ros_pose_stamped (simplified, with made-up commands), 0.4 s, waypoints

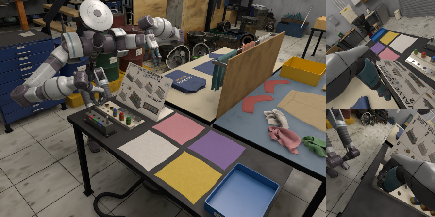R 515 -163 41, 1 0 -100, -28 96 0, 4, tips 22 50 151, 30 71 153, 6 77 154. L 637 192 344, 0 0 -100, -100 0 0, 119, tips 22 14 152, 30 -130 154, 6 -130 154. Base. Camera 1962 -606 941, -69 48 -53, 54 84 5
right_pose: {position: {x: 0.5150, y: -0.1626, z: 0.0414}, orientation: {x: -0.143, y: 0.990, z: 0.001, w: 0.003}}
right_gripper: {position: 0.0039}
right_thumb: {thumb_x: 0.0223, thumb_y: 0.0499, thumb_z: 0.1515}
right_index: {index_x: 0.0300, index_y: 0.0713, index_z: 0.1527}
right_middle: {middle_x: 0.0056, middle_y: 0.0771, middle_z: 0.1536}
left_pose: {position: {x: 0.6367, y: 0.1924, z: 0.3436}, orientation: {x: 0.707, y: -0.707, z: 0.000, w: 0.000}}
left_gripper: {position: 0.1190}
left_thumb: {thumb_x: 0.0215, thumb_y: 0.0137, thumb_z: 0.1519}
left_index: {index_x: 0.0299, index_y: -0.1296, index_z: 0.1536}
left_middle: {middle_x: 0.0058, middle_y: -0.1301, middle_z: 0.1545}
base: {forward: 0.0000, left: 0.0000, turn_left: 0.000}

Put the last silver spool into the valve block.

right_pose: {position: {x: 0.5154, y: -0.1617, z: 0.0444}, orientation: {x: -0.143, y: 0.990, z: 0.001, w: 0.003}}
right_gripper: {position: 0.0000}
right_thumb: {thumb_x: 0.0231, thumb_y: 0.0581, thumb_z: 0.1488}
right_index: {index_x: 0.0296, index_y: 0.0679, index_z: 0.1515}
right_middle: {middle_x: 0.0058, middle_y: 0.0742, middle_z: 0.1526}
left_pose: {position: {x: 0.6369, y: 0.1925, z: 0.3436}, orientation: {x: 0.707, y: -0.707, z: 0.000, w: 0.000}}
